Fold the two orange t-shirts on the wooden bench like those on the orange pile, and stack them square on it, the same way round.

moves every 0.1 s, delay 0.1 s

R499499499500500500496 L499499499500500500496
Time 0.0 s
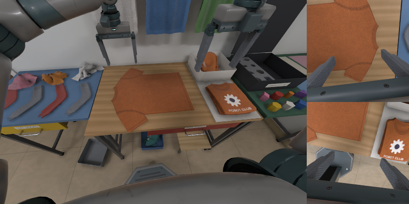C552 R557561337500600500599500516128e635509307 L460582379500600500401500483128e399527321

R499502499500502500500 L500501494500502500500
R499506500500505500495 L501503486500505500495
R499511502500509500500 L503505478500509500500
R498514503500511500494 L503506473500511500494
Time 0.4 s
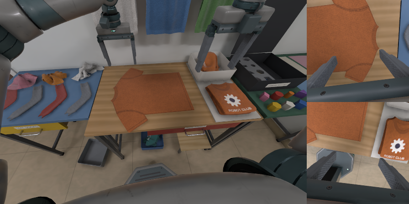C552 R557563337500600499599500511119e636509308 L461583376500600500401500488119e397528321

R498516503500513500500 L504508470500513500500
R498518503500514500494 L504509467500514500494
R498519504501515500500 L505510465500516499500
R499521505501516500492 L505510464499516499492
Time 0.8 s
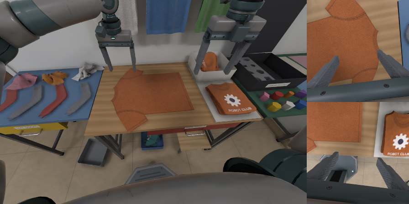C552 R557569339500600499600500495107e636511309 L462586365500600501400500505107e392530319

R498522504500518500500e499504504 L506512463499518500500e489506495
R498523505500519500492 L505513462499518500492
R498523505500519500500 L506513461500520500500
R498524505501520500492 L505514461499520500492
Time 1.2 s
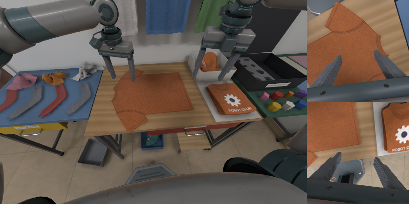C552 R557577341500600499596500473091e636513310 L465591352500600500403500526091e388532317

R498525504500521500500 L505515461499521500500
R499526504500521500491 L505515462499521500491
R499526504500522500500 L505516463500522499500
R499526504501522500491e497506506 L505516465500522499491
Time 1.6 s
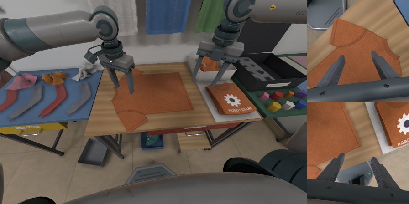C552 R556586343500600499587500450074e636516312 L467596340500600500413500550074e385536316

R498526504501523500500e496504506 L505517467499523500500
R498526503501523500491 L505517468499523500491
R499526503500523500500 L504518470499523500500
R499526502500523500492 L503517473500523500492
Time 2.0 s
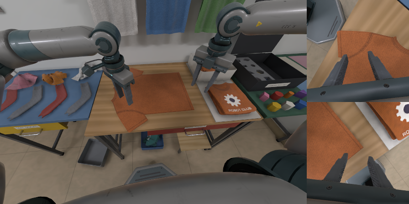C552 R556597345500600500567500426048e635518314 L469603328500600500433500574048e385540317

R499526501500523500500 L503517476500523500500
R498525501501523500492 L503517478500523500492
R499525500501522500500 L503518482500522500500
R499524500500521500500 L502518484499522500500
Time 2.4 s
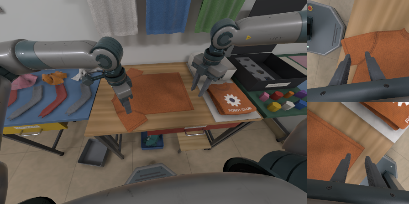C552 R556606345500600500544500410040e634522316 L470609321500600500455500589040e385545317

R500523500500518500500e497507506 L501518487499519500500
R499522500500514500500 L501517489500514500497
R500521499500511500500 L501517489500510500500
R499520499500509500496 L501516490500508499500e500509500
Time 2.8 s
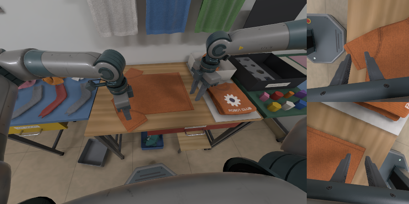C552 R556613345500600499530499405040e633524318 L470615318500600500470500595037e386550318

R500519499501508500500 L501516491500508499500e499509500
R499518499501507500500e499508504 L500515493500508500500e500510500
R499516498501507500500e497507505 L500514494500507500500
R499515499500506500500 L500513495500507500497
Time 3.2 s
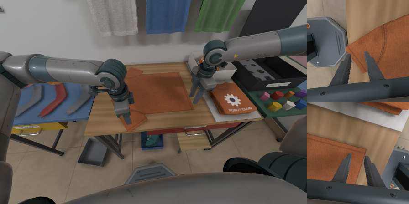C552 R556619345500600500521500402036e633527319 L471620315500600500479500598037e386552318

R499514499500506500500 L500513496500506500500
R499513499500506500500 L500513496500506500500
R500511499500505500500 L500511497500505500500
R500510499500505500500 L500509498500505500500
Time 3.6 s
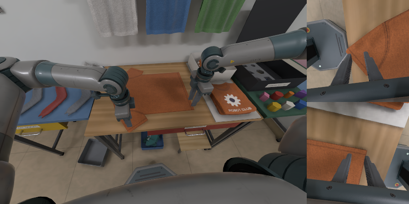C552 R556626345500600499513499401036e632530321 L471626314500600499487501599034e387556318

R499507499 L499507498
R499503499
R499500499 L499501499
hold
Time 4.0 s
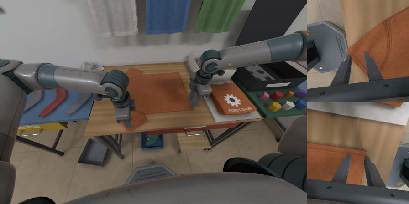C552 R556627345500600500511500401036e632531321 L471627314500600499489501599034e387557318

hold
hold
hold
R499498498
L499498498
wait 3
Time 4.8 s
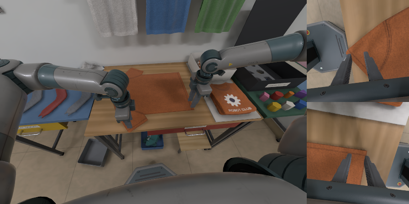C552 R556627345500600500511500401036e632531321 L471627314500600499489501599034e387557318

R499500499 L499500499
R499504500 L500505500
R500509500 L500510501501500499500
R501513501 L501514501
R501513501 L500514501
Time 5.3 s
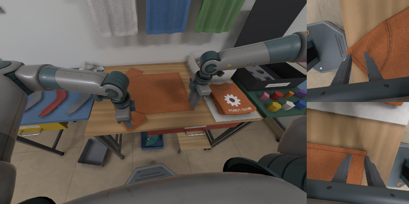C552 R556630346500600500511500401036e632532322 L471630314500600500489500599034e386559318

R501509500501501500500 L500509501
R500504499
hold
hold
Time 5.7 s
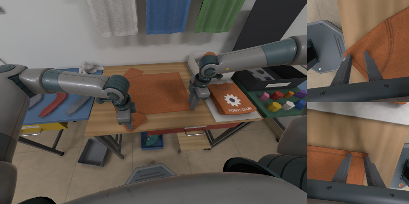C552 R556632346500600500510500401036e632534322 L471632315500600500489500599034e386561318

hold
R499500499 L500501499
R499501499
R499502499 L500502499
R500502499 L499502499
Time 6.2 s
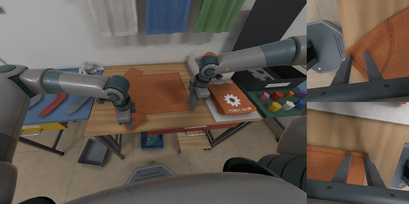C552 R556633346500600500510500401036e632534322 L471633315500600500489500599034e386562318

R500502499 L499503499
R500502499
R499502499500500500497 L500502499
R499502499 L500502499
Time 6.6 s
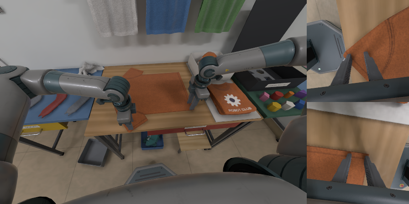C552 R556634346500600500510500401033e632535322 L471634315500600500489500599034e386562317

R499502499
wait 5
L499501499
R500501499
R500502499
hold
L500502499
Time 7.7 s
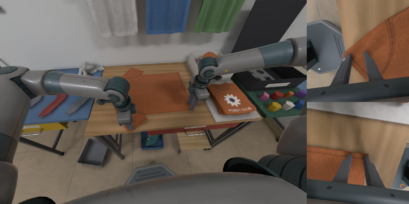C552 R556634346500600500510500401033e632535323 L471634315501600500489500599034e386563318

R499501499500500500496 L500502499500500500495
R499501500 L499501500
R499502501500500500496 L499501501500500500491
R499502502 L499502503
R499502502500500500495 L499502503501500500497
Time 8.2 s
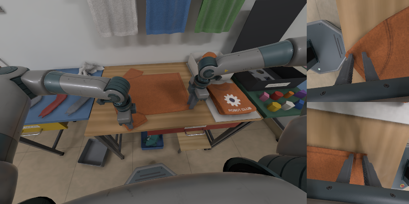C552 R556634346500600500510500400025e631535323 L471634315501600500489500599023e386563318

R500502503 L499501503
R500501503500500500496 L499501503500500500496
R500502503 L499502503
R500502503500500500496 L499502503500500500496
